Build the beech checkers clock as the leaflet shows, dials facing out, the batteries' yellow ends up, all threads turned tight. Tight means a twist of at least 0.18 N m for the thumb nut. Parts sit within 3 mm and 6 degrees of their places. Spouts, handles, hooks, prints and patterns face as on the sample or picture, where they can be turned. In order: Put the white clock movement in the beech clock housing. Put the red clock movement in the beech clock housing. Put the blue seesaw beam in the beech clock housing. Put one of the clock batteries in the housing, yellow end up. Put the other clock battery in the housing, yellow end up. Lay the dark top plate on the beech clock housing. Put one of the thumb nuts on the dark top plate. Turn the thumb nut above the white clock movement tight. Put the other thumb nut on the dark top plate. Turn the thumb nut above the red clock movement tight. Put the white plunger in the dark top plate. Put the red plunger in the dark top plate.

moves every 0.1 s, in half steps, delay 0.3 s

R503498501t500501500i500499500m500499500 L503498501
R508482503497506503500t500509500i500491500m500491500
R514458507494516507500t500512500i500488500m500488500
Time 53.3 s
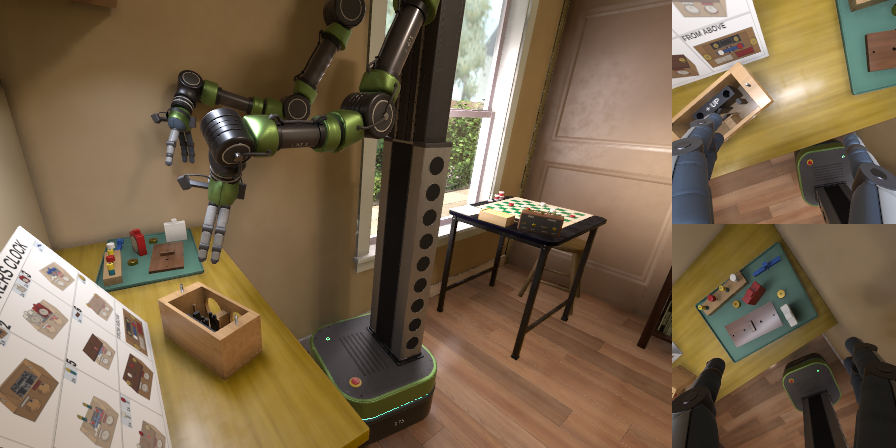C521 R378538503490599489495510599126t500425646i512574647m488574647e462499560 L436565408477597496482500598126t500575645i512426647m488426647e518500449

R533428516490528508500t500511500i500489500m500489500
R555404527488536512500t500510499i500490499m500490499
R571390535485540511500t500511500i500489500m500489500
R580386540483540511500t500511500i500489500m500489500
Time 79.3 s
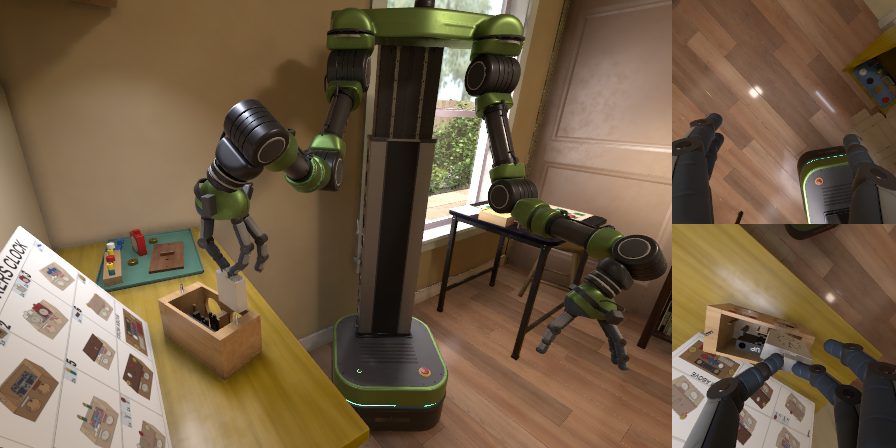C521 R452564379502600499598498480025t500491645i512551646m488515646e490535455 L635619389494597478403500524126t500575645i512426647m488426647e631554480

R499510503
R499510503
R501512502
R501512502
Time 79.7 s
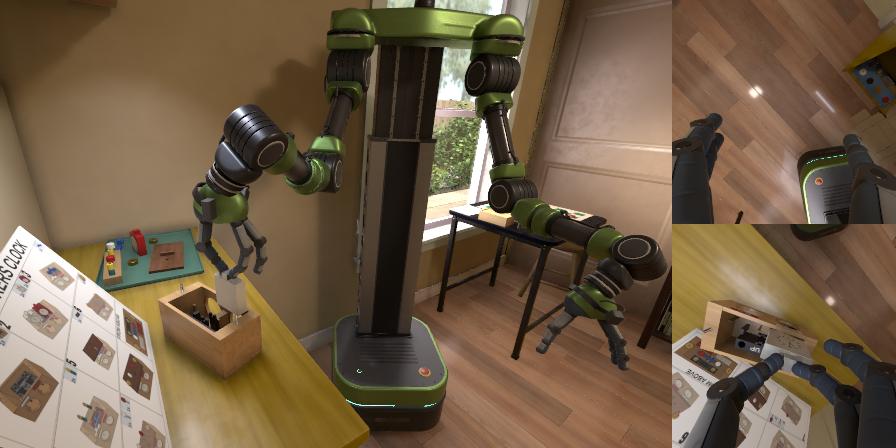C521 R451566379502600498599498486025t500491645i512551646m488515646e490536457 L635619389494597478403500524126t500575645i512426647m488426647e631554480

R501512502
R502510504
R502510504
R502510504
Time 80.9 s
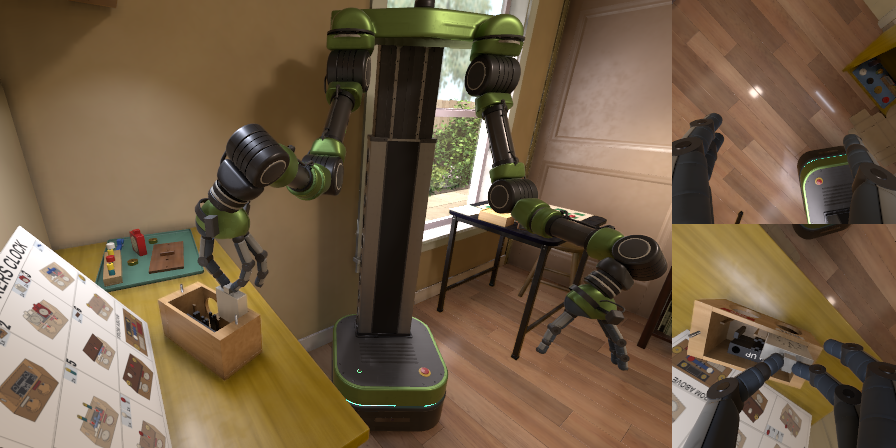C521 R452573379502600498599498486025t500491645i512551646m488515646e491538458 L635619389494597478403500524126t500575645i512426647m488426647e631554480

R500512504
R500512504
R502512504
R501512502
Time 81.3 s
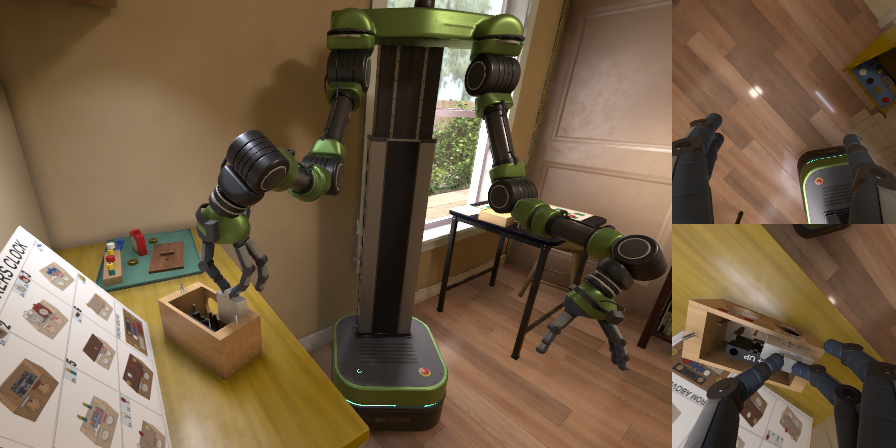C521 R452575379502600498599498486025t500491645i512551646m488515646e491538459 L635619389494597478403500524126t500575645i512426647m488426647e631554480

R501510502
R501510502
R501510502
R501512502
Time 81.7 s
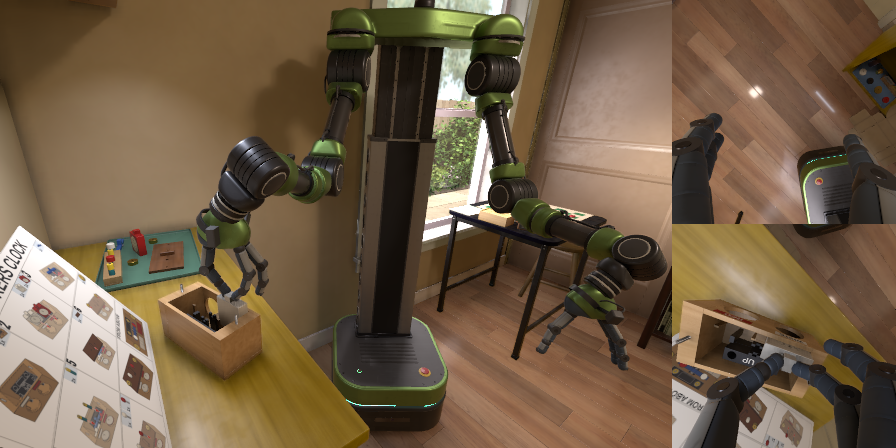C521 R452577379502600498599498486025t500491645i512551646m488515646e491539459 L635619389494597478403500524126t500575645i512426647m488426647e631554480

R501512502
R501512502
R501512502
R501510502
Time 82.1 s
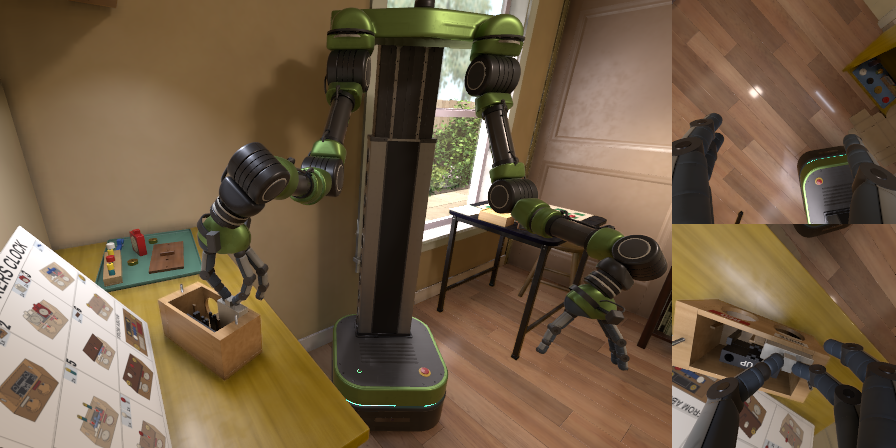C521 R452579379502600498599498486025t500491645i512551646m488515646e491539459 L635619389494597478403500524126t500575645i512426647m488426647e631554480

R501510502
R501510502
R502512504
R502512504
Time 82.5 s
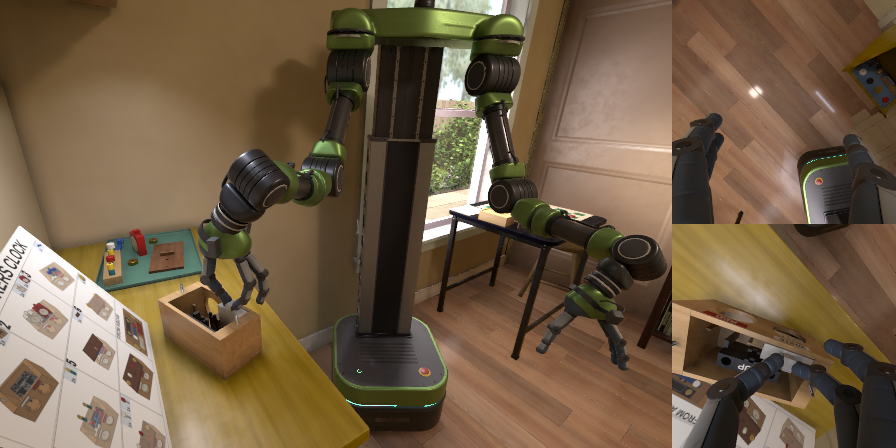C521 R452582379502600498599498486025t500491645i512551646m488515646e491540460 L635619389494597478403500524126t500575645i512426647m488426647e631554480

R501512502
R499508503
hold
hold
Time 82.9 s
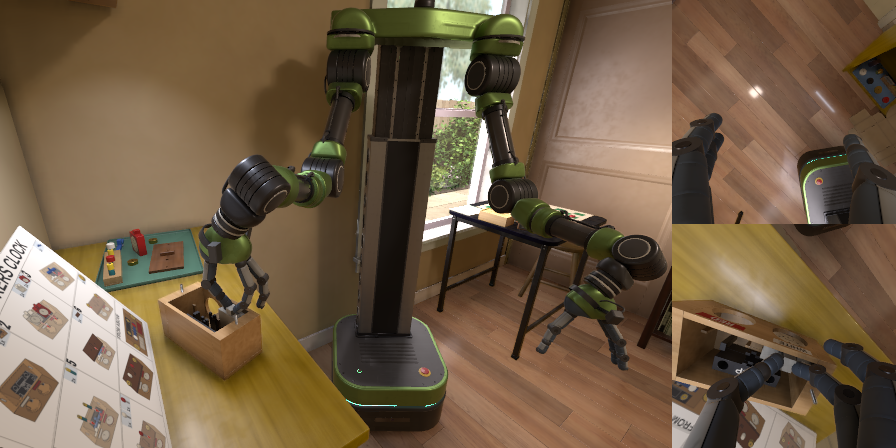C521 R452584379502600498599498486025t500491645i512551646m488515646e492540460 L635619389494597478403500524126t500575645i512426647m488426647e631554480

Rt500496499m500503499
R501502502t500489500m500508499
Rt500490499
Rt500488499m500509499
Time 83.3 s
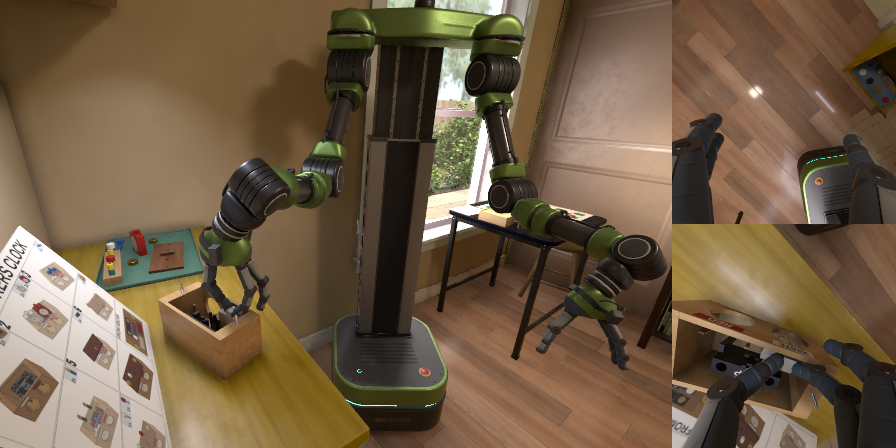C521 R452585379502600498599498486025t500491645i512551646m488515646e491540460 L635619389494597478403500524126t500575645i512426647m488426647e631554480

Rt500492501m500512501
Rt500498502m500513502
Rt500503503m500508503
Rm500502503
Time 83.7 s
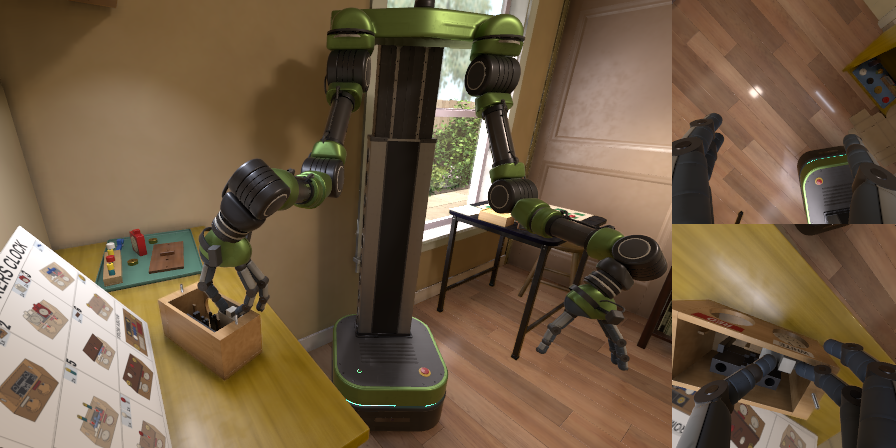C521 R452585379502600498599498486039t500480644i512551646m488521644e491540460 L635619389494597478403500524126t500575645i512426647m488426647e631554480

Rm500496502
Rm500493502
Rm500492501
Rm500492500
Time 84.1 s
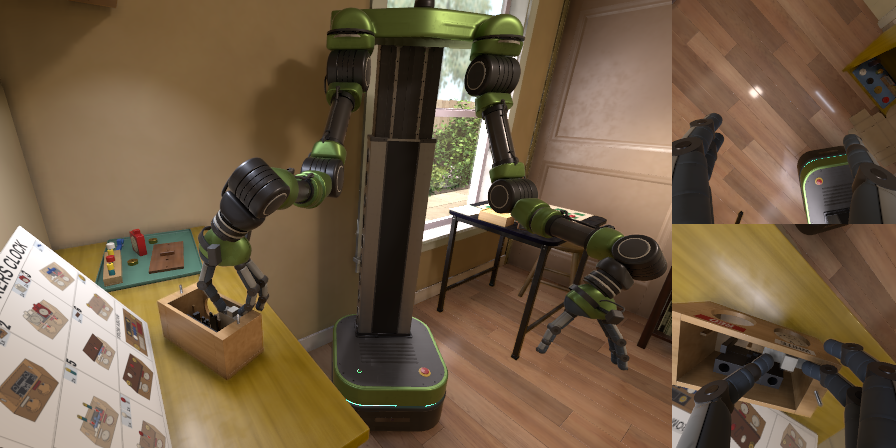C521 R452585379502600498599498486040t500481647i512551646m488526646e491540460 L635619389494597478403500524126t500575645i512426647m488426647e631554480

Rm500499499
Rm500503498
Rm500507498
Rm500506498
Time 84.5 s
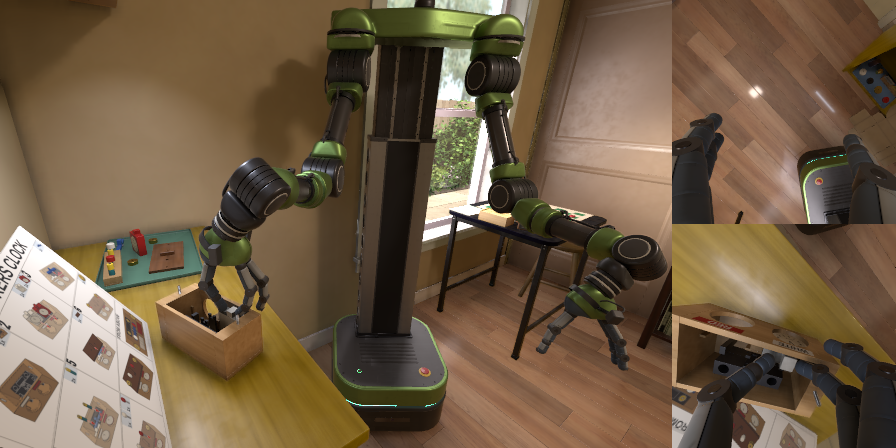C521 R452585379502600498599498486036t500482647i512551646m488518647e492540460 L635619389494597478403500524126t500575645i512426647m488426647e631554480

R502502504t500495498i500497500m500502501
R502484504t500495499i500489500m500501502
R500460504i500488500
R494440511492506501500i500488500
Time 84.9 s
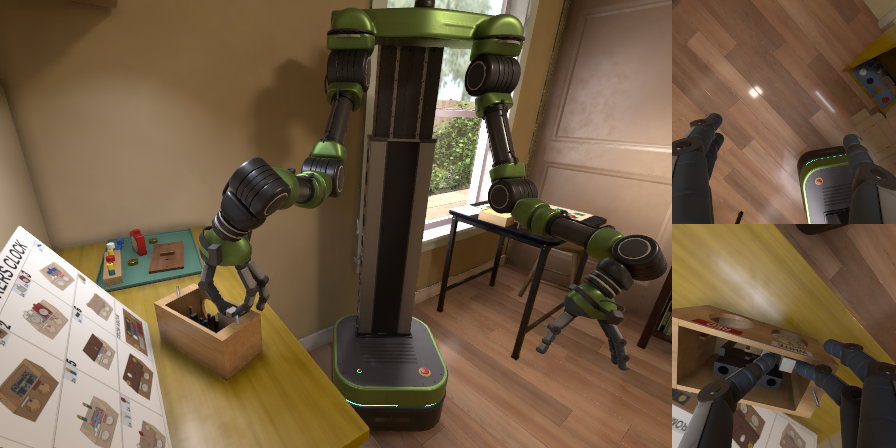C521 R452585379502600498599498486038t500482647i512551646m488522644e492540460 L635619389494597478403500524126t500575645i512426647m488426647e631554480

R484432520481514506500i500488500
R462434544473524509500i500488500
R436438568471530512500i500488500
R412446589474532511500t500501499i500496500m500499500
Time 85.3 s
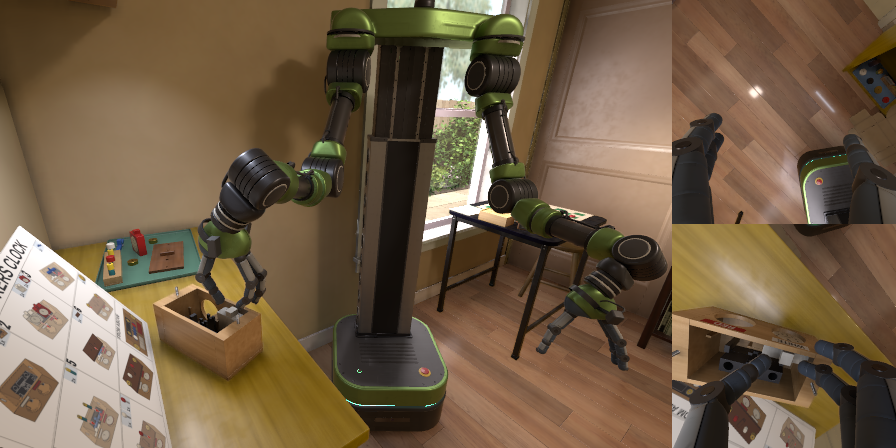C521 R451578379501600496599498484036t500477646i512538646m488522647e491541461 L635619389494597478403500524126t500575645i512426647m488426647e631554480

R400456598481530510500t500507497i500497499m500494498
R396466603486530508500t500499500i500495500m500499500
R395472605490528508500t500498501i500495500m500501500
R395478605492526508500m500503501
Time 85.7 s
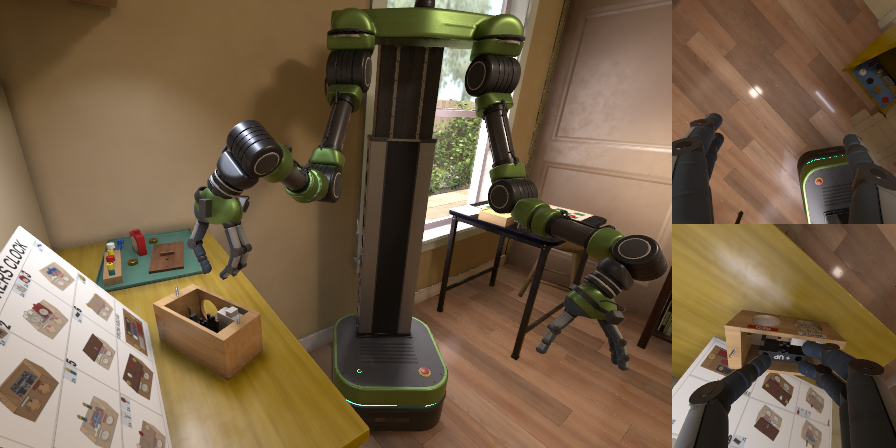C521 R437567393491597478594500465029t500479645i512527646m488521646e488548472 L635618389494597478403500524126t500575645i512426647m488426647e631554480

R395482605494526507500i500498500
R394486603498526505500
R392488604500524504500
R392492604502524504500
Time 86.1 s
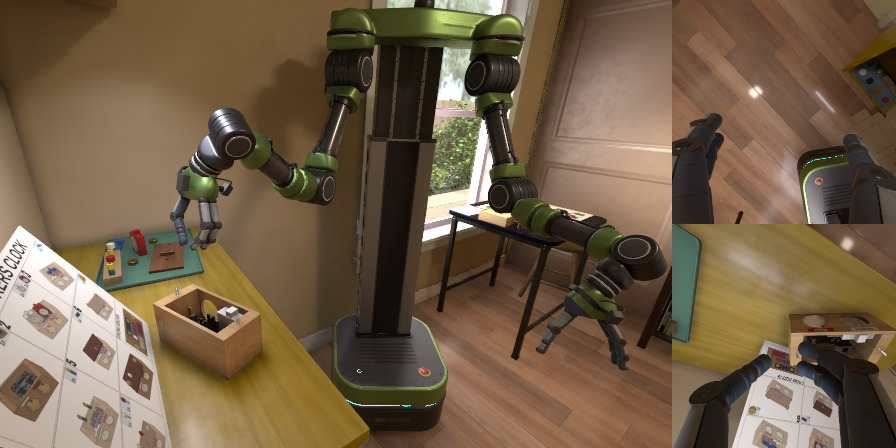C521 R418563411483595475587502450028t500477646i512523646m488521646e483551480 L635619389494597478403500524126t500575645i512426647m488426647e631554480

R392494604503524501500
R392496604503526501500
R392498604504526498500
R394502603506524498500
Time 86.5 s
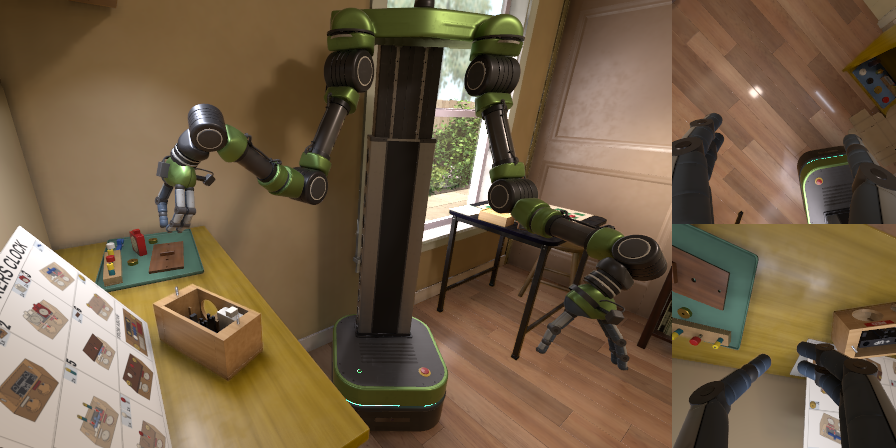C521 R399561429478595478578503438028t500477646i512522646m488522647e476551486 L635619389494597478403500524126t500575645i512426647m488426647e632554480

R394504603507524495500
R394510603506526493500
R392512604507528491500
R393520602507528486500
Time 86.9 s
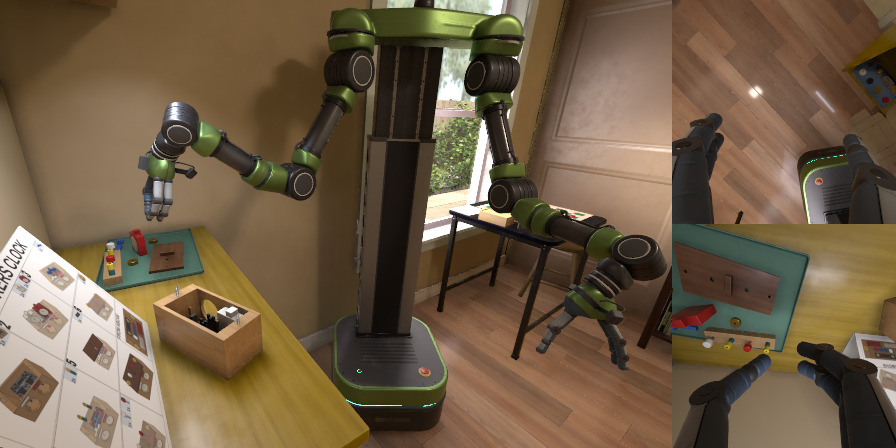C521 R382562445477596483570503428028t500477646i512522646m488522647e466548489 L635618389494597478403500524126t500575645i512426647m488426647e632554480

R396526598507530482500
R410536586508530477500
R427542570508528473500
R452540546509524475500
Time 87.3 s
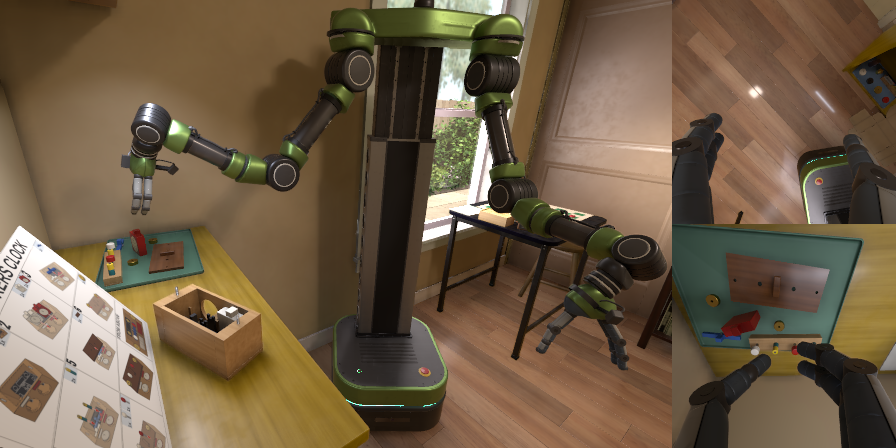C521 R360566465484598491555501416028t500477646i512522646m488522647e452539492 L635618389494597478403500524126t500575645i512426647m488426647e632554480

R476532525508518477500
R494520511
hold
hold
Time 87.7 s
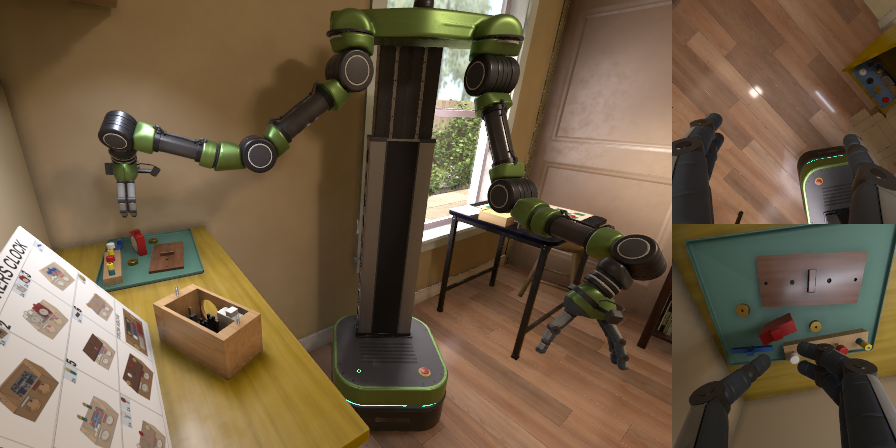C521 R350573474499600498542498409028t500477646i512522646m488522647e438525492 L635618389494597478403500524126t500575645i512426647m488426647e632554480

R503498501500500500500
hold
hold
Rt500499500m500506500
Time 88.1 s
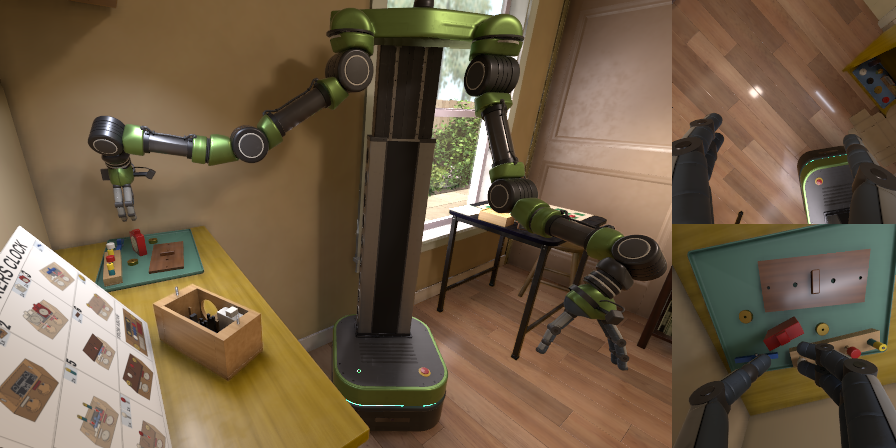C521 R350574474501600498540498408028t500477646i512522646m488522647e436523492 L635618389494597478403500524126t500575645i512426647m488426647e632554480

Rm500515502
Rm500516502
Rm500516501
Rm500514499
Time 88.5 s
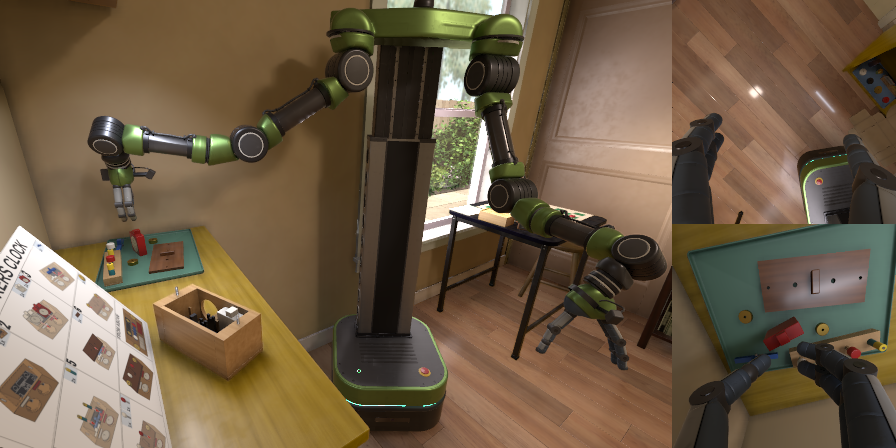C521 R350574474501600498540498408030t500477646i512522646m488524647e436523492 L635618389494597478403500524126t500575645i512426647m488426647e632554480

Rm500513499
Rm500510499
Rm500506499
hold
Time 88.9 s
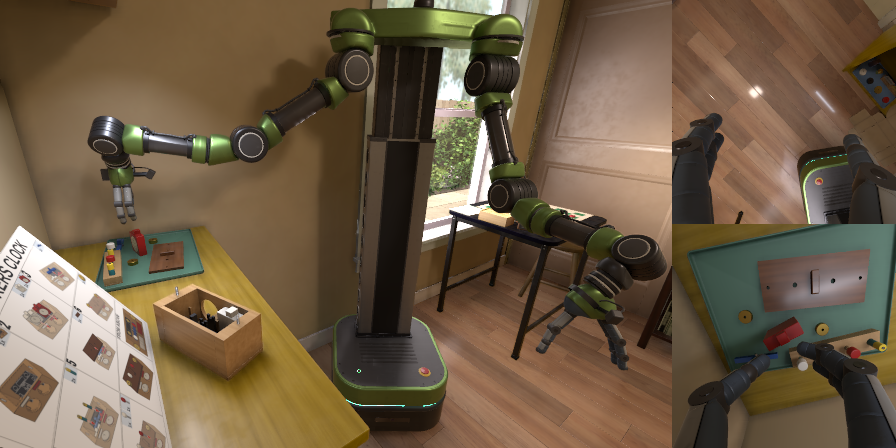C521 R350574474501600498540498408041t500476646i512522646m488545648e436523492 L635618389494597478403500524126t500575645i512426647m488426647e632554480

hold
R503514503
R504530505
R506546504
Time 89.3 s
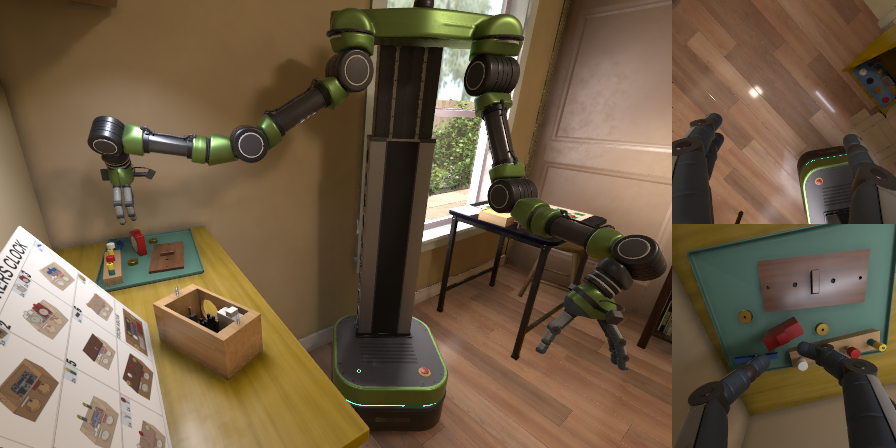C521 R350574474501600498540498408044t500476646i512522646m488551647e436523492 L635618389494597478403500524126t500575645i512426647m488426647e632554480

R503550503
R503546503
R503534501
R503518501
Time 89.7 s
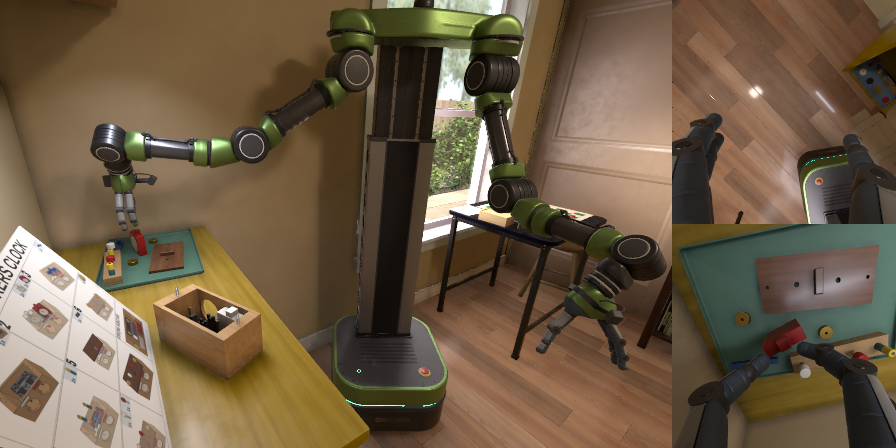C521 R350581475502600499540498408044t500476646i512522646m488551647e437524492 L635618389494597478403500524126t500575645i512426647m488426647e632554480

hold
hold
Rt500499500
hold
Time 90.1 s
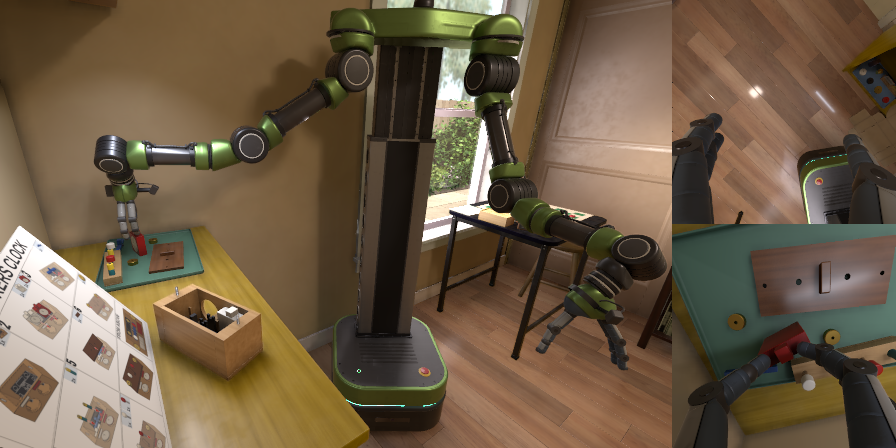C521 R350586474501600499540498408044t500476646i512522646m488551647e437523492 L635618389494597478403500524126t500575645i512426647m488426647e632554480

hold
hold
R502498504
hold
hold
R503496501
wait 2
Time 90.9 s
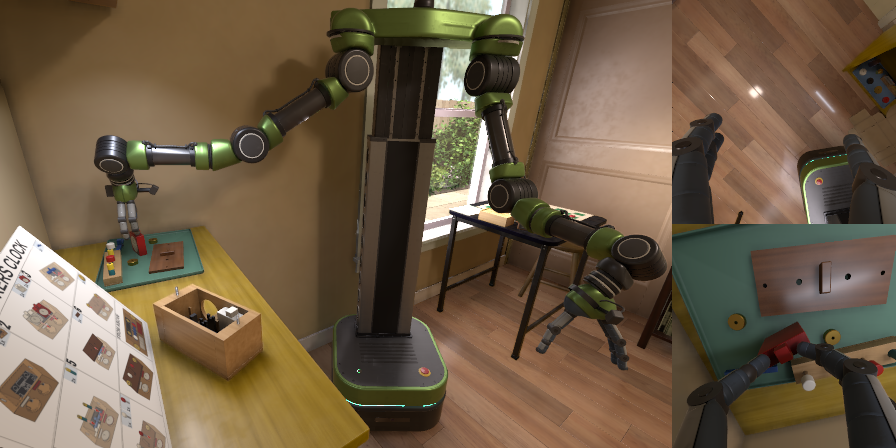C521 R350586475501600499540498408044t500476645i512522646m488551647e436523492 L635618389494597478403500524126t500575645i512426647m488426647e632554480

hold
Rt500509500i500491500
Rt500514499i500487497
Rt500515498i500486496
Rt500516497i500486496
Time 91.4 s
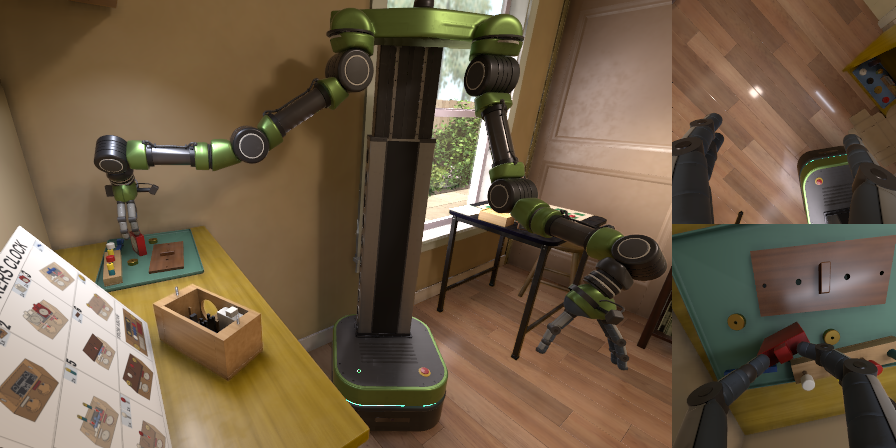C521 R350586474501600498540498408039t500480646i512519646m488551647e437523492 L635618389494597478403500524126t500575645i512426647m488426647e632554480

Rt500516495i500487495
Rt500517494i500486494
Rt500515494i500484493
Rt500513495
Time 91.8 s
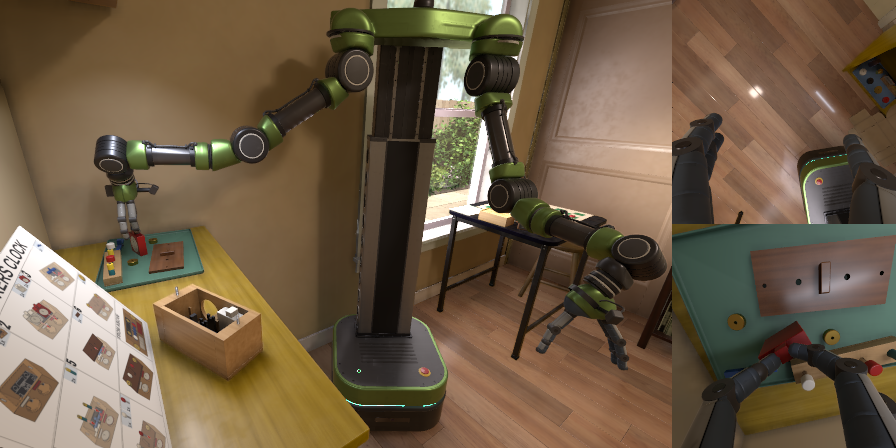C521 R350586474501600498540498408026t500490645i512514646m488551647e437523492 L635618389494597478403500524126t500575645i512426647m488426647e632554480

Ri500482492
hold
hold
R503474503
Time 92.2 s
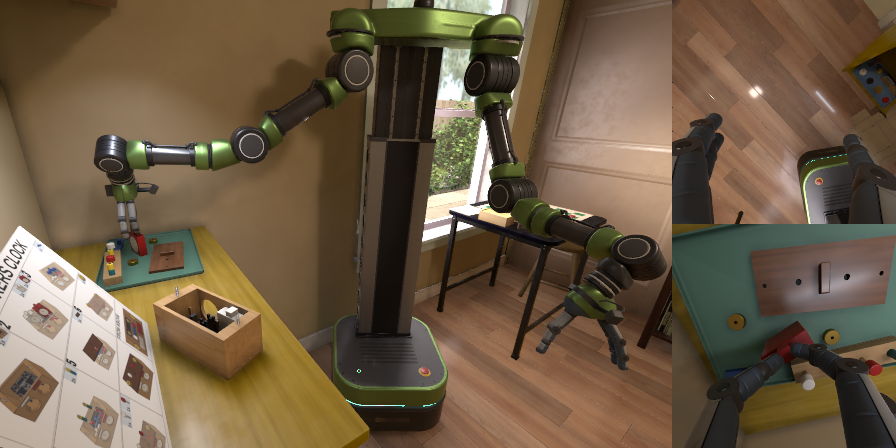C521 R350586474502600498540498408025t500491646i512515646m488551647e437523492 L635618389494597478403500524126t500575645i512426647m488426647e632554480

R503452503501502502500
R503446503499508509500
R504454500499516518500
R506464493496526532500
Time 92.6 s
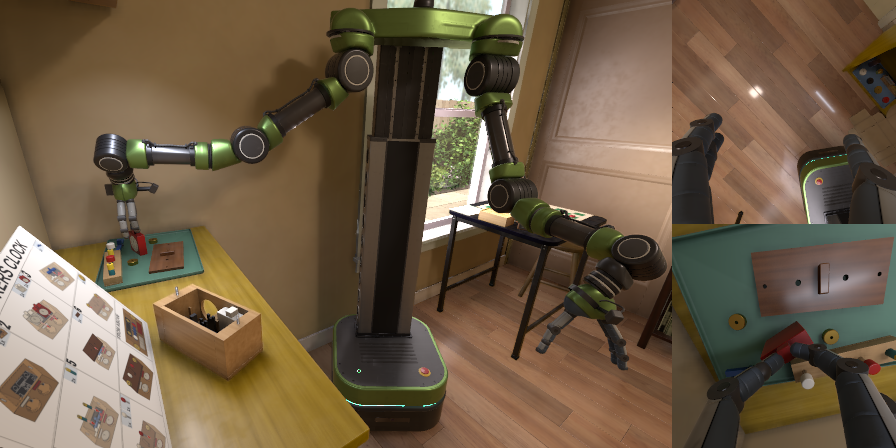C521 R350582475501600499540498408025t500491646i512515646m488551647e437524492 L635618389494597478403500524126t500575645i512426647m488426647e632554480

R504466483493536544500
R504466472487544551500
R503464462482550551500
R502464449475550549500
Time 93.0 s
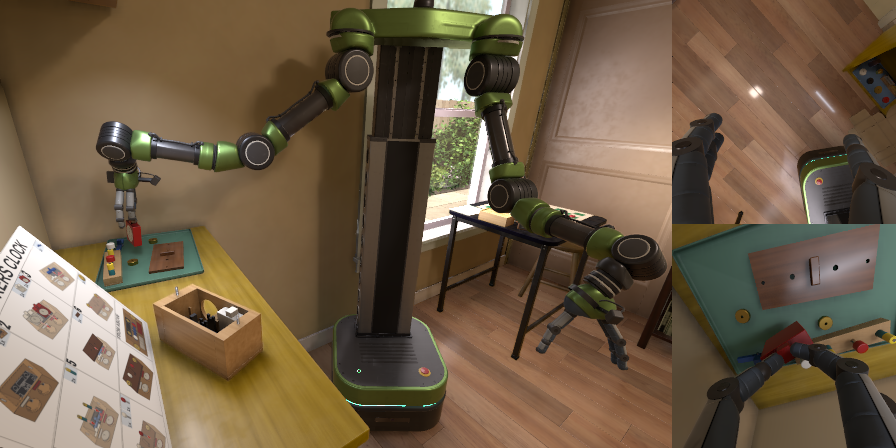C521 R350575473480598497523502403025t500491646i512515646m488551647e442531492 L635618389494597478403500524126t500575645i512426647m488426647e632554480

R502464438469550546500
R504462427462550540500
R504462418458550535500
R509460407453550528500
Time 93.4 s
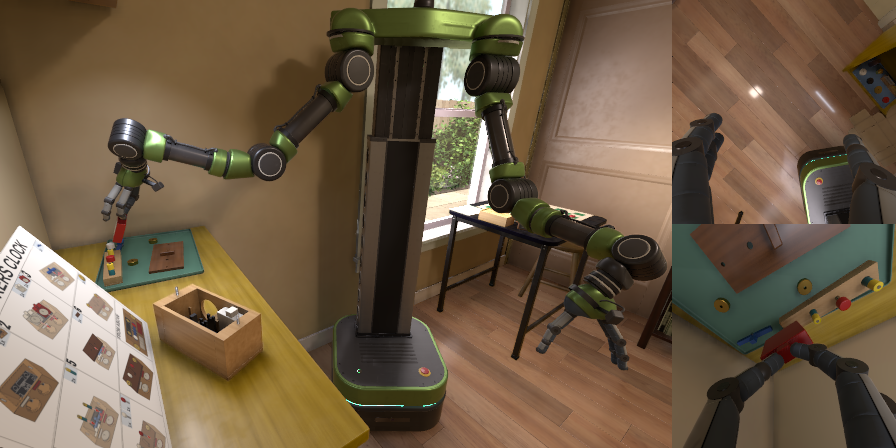C521 R350569464454589494497492400025t500491646i512515646m488551647e449537490 L635618389494597478403500524126t500575645i512426647m488426647e632554480

R513460401449548524500
R519460396444546517500
R526460391440544512500
R532460391440544506500
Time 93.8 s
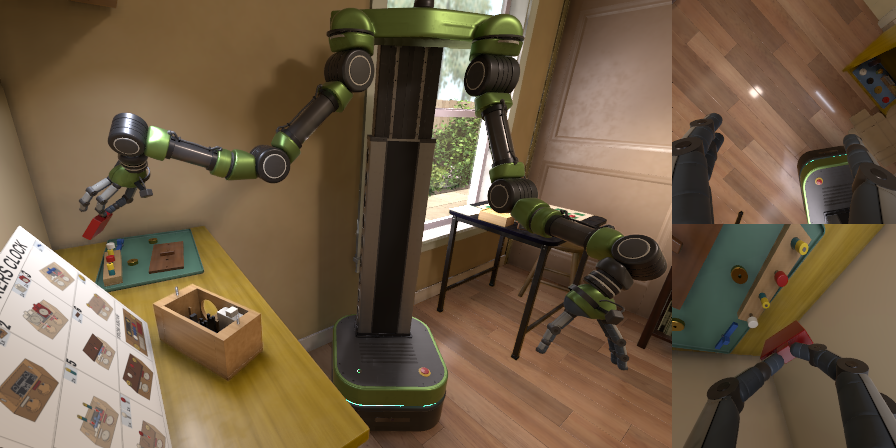C521 R351562446434574488470459414025t500491646i512515646m488551647e452536485 L635618389494597478403500524126t500575645i512426647m488426647e632554480

R541462392437542500500
R550462392438540492500
R560464396437540485500
R570466399439540480500
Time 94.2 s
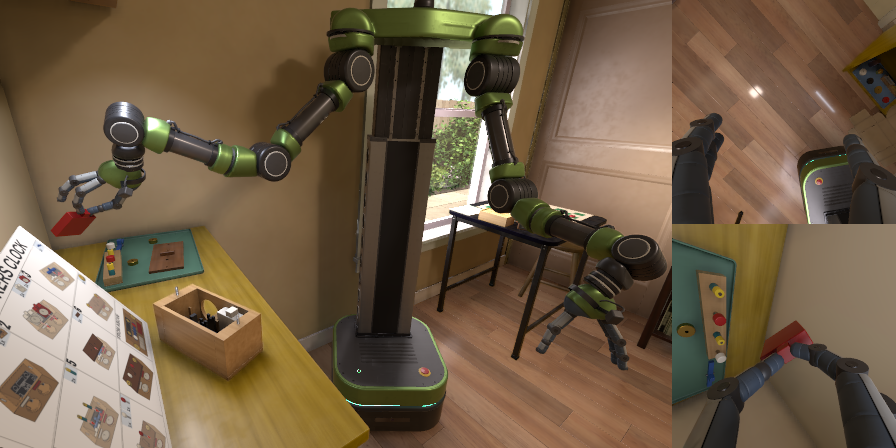C521 R356555426427566481452432445025t500491646i512515646m488551647e453533479 L635618389494597478403500524126t500575645i512426647m488426647e632554480

R579470404442540475500
R588472411446540471500
R597474420448542465500
R607480429453544461500
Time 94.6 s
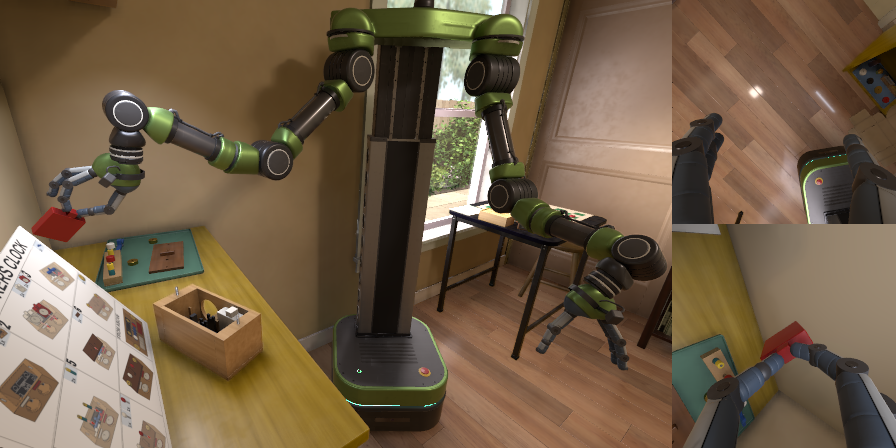C521 R367551410429566475437425480025t500491646i512515646m488551647e455532474 L635618389494597478403500524126t500575645i512426647m488426647e631554480

R614484437456544458500
R623488448463546453500
R629494456468546450500
R634500467476548449500
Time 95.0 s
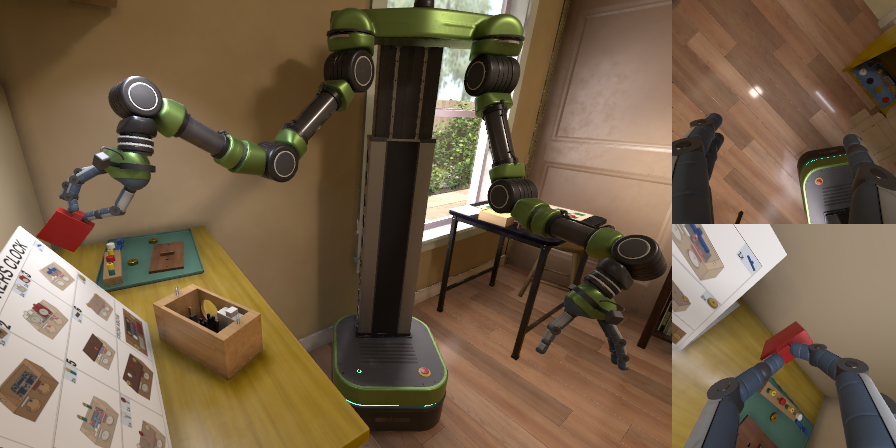C521 R385547396438573473422441519025t500491646i512515646m488551647e460533471 L635618389494597478403500524126t500575645i512426647m488426647e631554480

R636508477483550449500
R635516486491552447500
R632526494497552447500
R620536501506552448500
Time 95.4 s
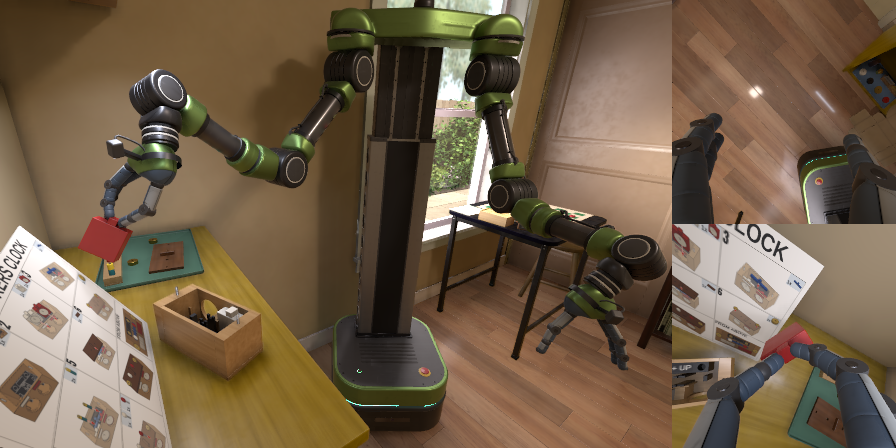C521 R408547389454586476419471551025t500491646i512515646m488551647e466537470 L635619389494597478403500524126t500575645i512426647m488426647e631554480

R604546506511548450500
R579550508515542454500
R555550507518534460500
R531542506515524470500
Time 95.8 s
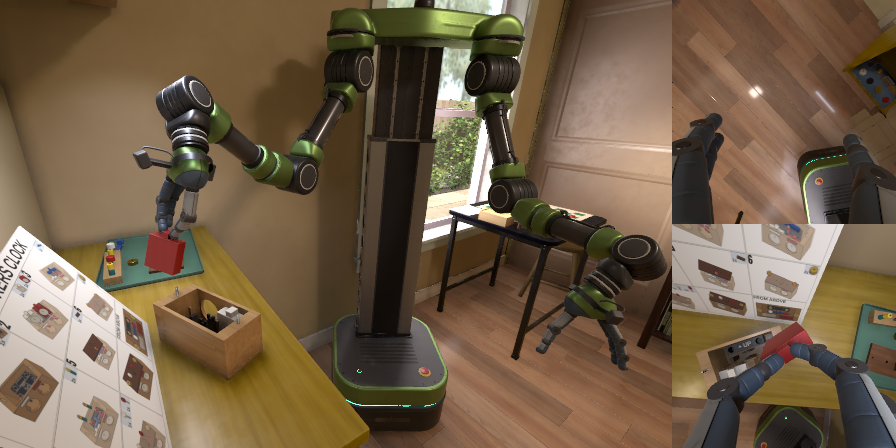C521 R432555389481598490435495576025t500491646i512515646m488551647e473541470 L635619389494597478403500524126t500575645i512426647m488426647e631554480

R515532505511516480500
R506518504506508489500
hold
R501500502
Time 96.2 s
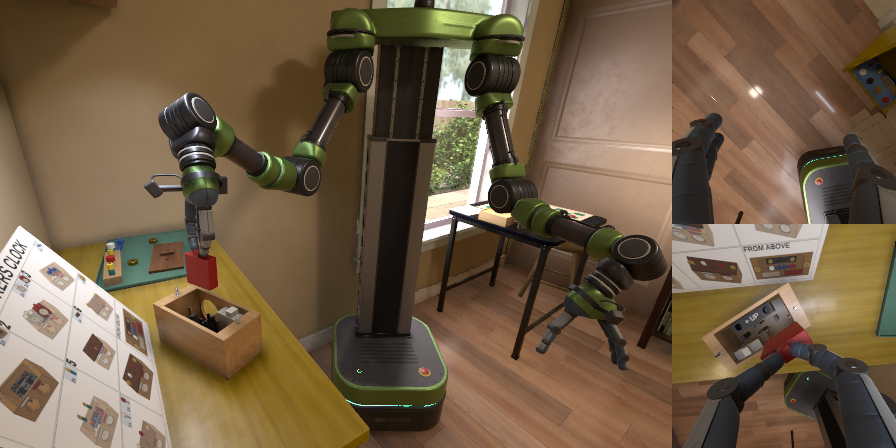C521 R438562390497600501447498585025t500491646i512515646m488551647e474541470 L635619389494597478403500524126t500575645i512426647m488426647e631554480

hold
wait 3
R499500498501502502500
R500504494
R499506492502502504500
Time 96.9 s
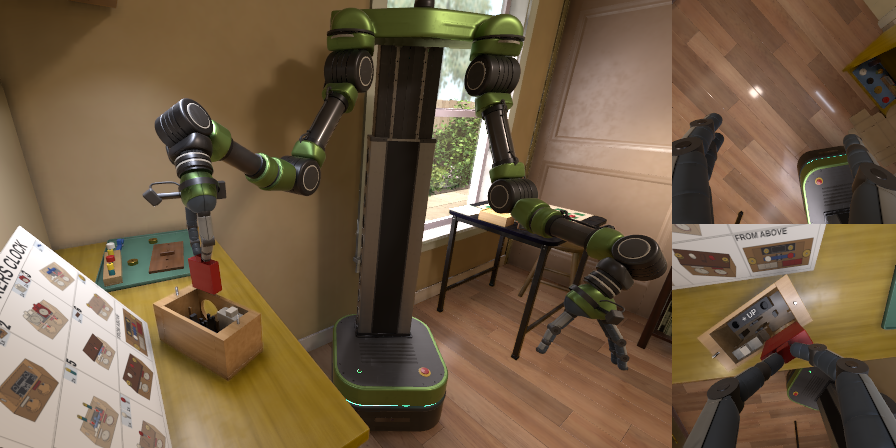C521 R438563390499600501447498585025t500491646i512515646m488551647e474541470 L635619389494597478403500524126t500575645i512426647m488426647e631554480

R499506492
R499506492502502504500
R499506492
R500508494
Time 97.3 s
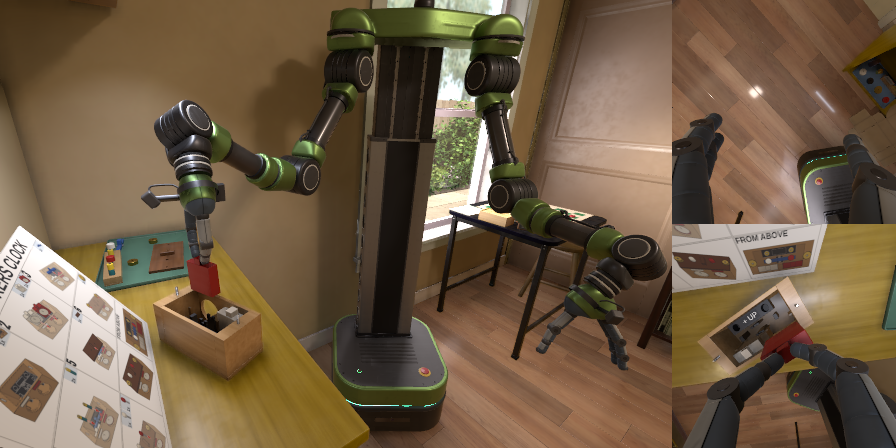C521 R437564388497600502448497585025t500491646i512515646m488551647e474541469 L635619389494597478403500524126t500575645i512426647m488426647e631554480

R499508498
R500510500
R501510502
R502512504
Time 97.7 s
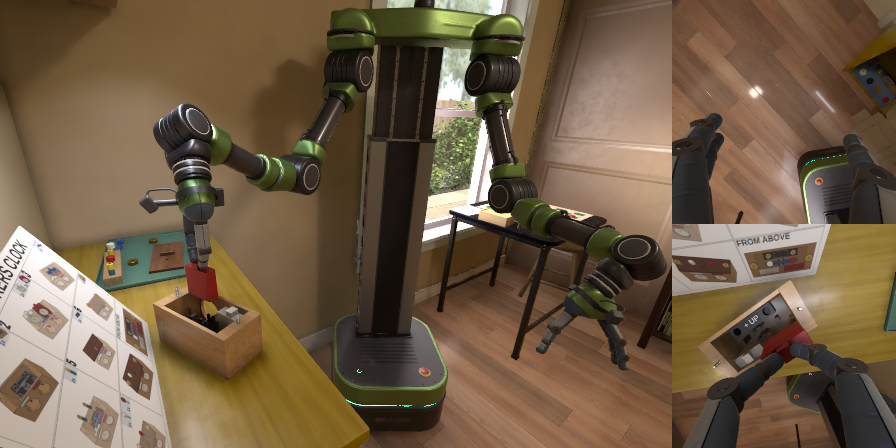C521 R437566387496600503449496586025t500491646i512515646m488551647e474540468 L635619389494597478403500524126t500575645i512426647m488426647e631554480

R502510504
R502512504
R501510502
R502512504
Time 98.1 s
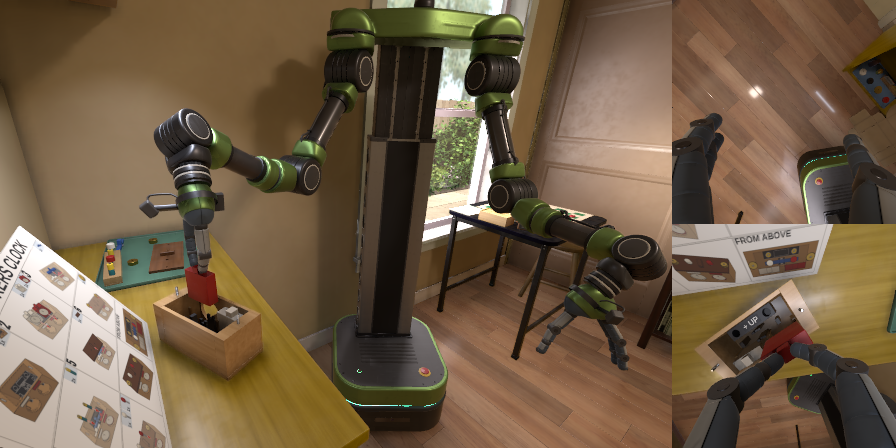C521 R437568387496600503449496586025t500491646i512515646m488551647e474541469 L635619389494597478403500524126t500575645i512426647m488426647e631554480

R500512504
R500512504
R499510503
R501510502
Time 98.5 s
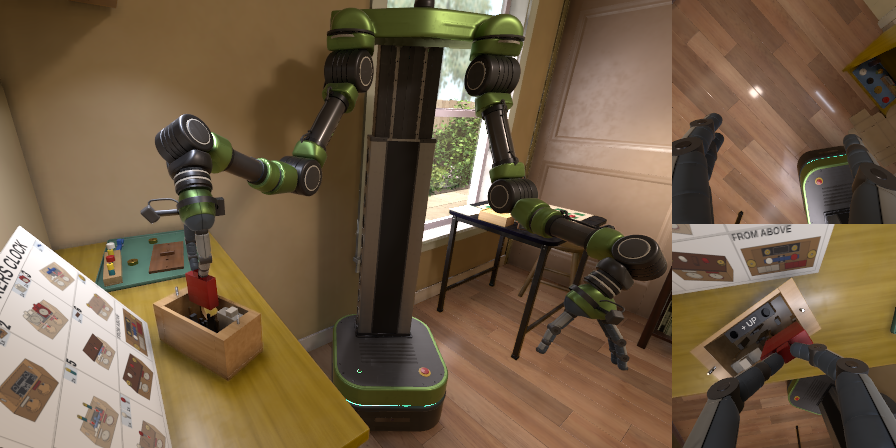C521 R437571387496600503449496586025t500491646i512515646m488551647e475541470 L635619389494597478403500524126t500575645i512426647m488426647e631554480

R501510502
R501510502
R501510502
R501512502
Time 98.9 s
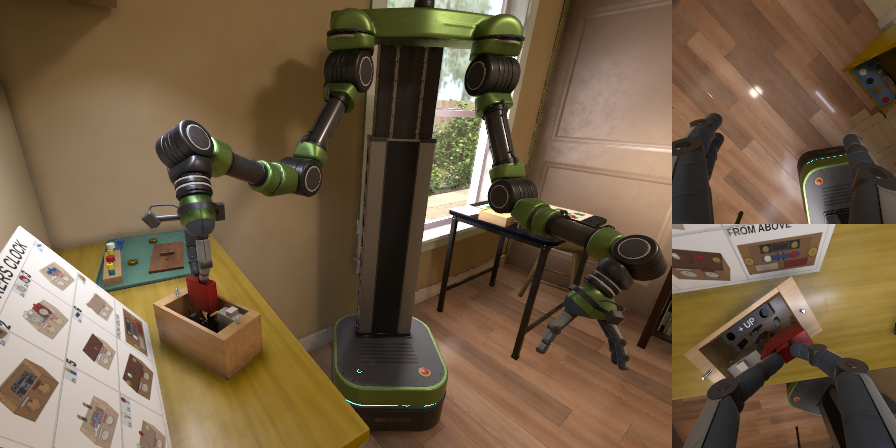C521 R437573387496600503449496586025t500491646i512515646m488551647e475542470 L635619389494597478403500524126t500575645i512426647m488426647e631554480

R502512504
R502512504
R501510502
R501510502
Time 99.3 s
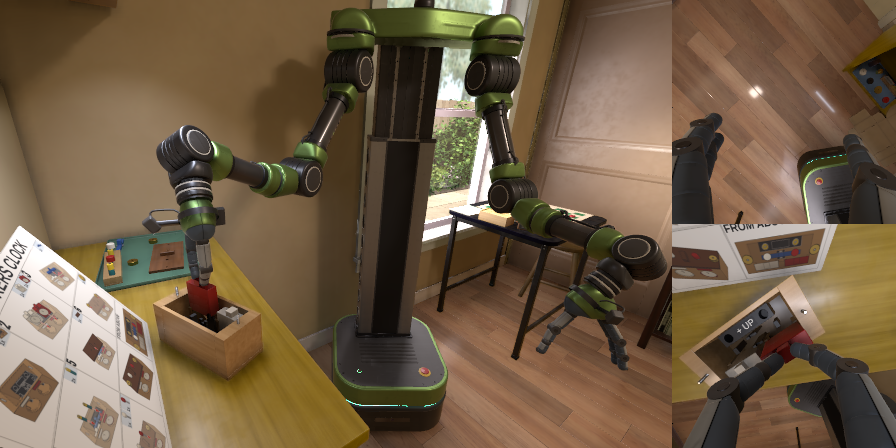C521 R437575387496600503449496586025t500491646i512515646m488551647e475542470 L635619389494597478403500524126t500575645i512426647m488426647e631554480

R503510501
R503512501
R501512502
R501512502
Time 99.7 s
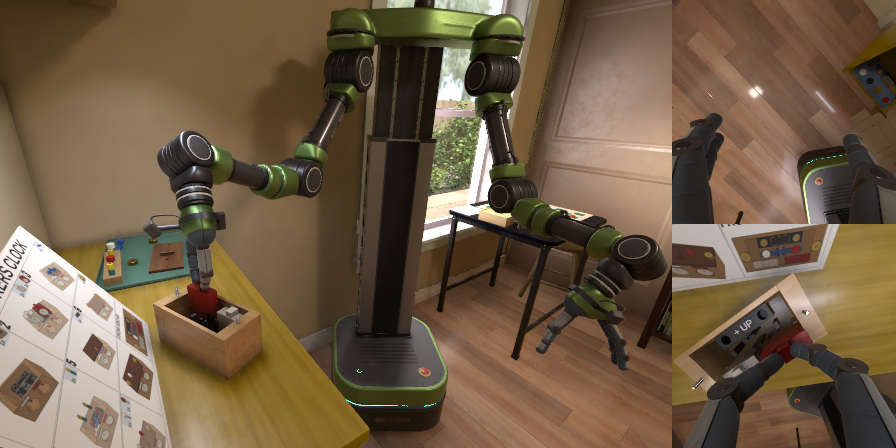C521 R437578387496600503449496586025t500491646i512515646m488551647e476543471 L635619389494597478403500524126t500575645i512426647m488426647e631554480

R502510504
R502510504
R501510502
R501510502
